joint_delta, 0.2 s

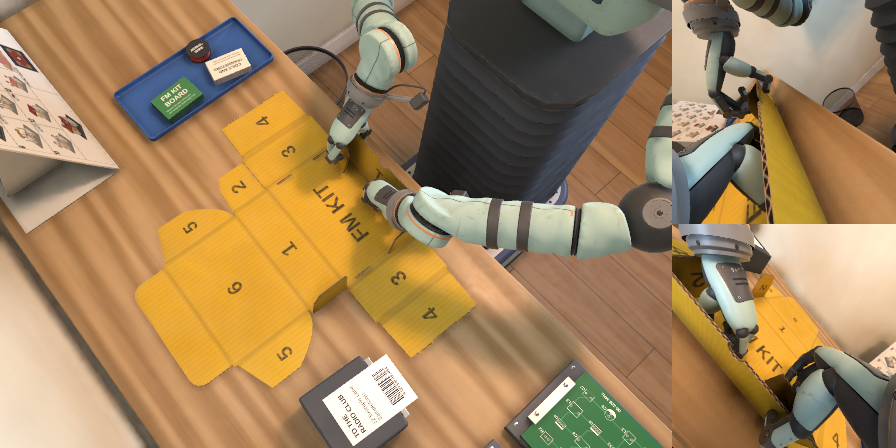R joints 31 13 -35 110 41 -116 82, 460 -55 47, 0 0 -100, 100 4 0, 26, tips 13 9 91, 14 57 92, 5 37 63. L joints 62 41 -73 83 115 -49 -37, 473 47 -3, 0 -8 -100, -4 100 -8, 0, tips 14 -32 87, 16 -47 88, 5 -36 61. Torso joints 288. Base. Camera 816 345 979, -25 -31 -92, -76 65 -1

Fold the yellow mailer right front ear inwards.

R498498499502499496502498t500500500i501495500m500500500 L494493499489499502490504t501503504i499497503m500500500 B500500500
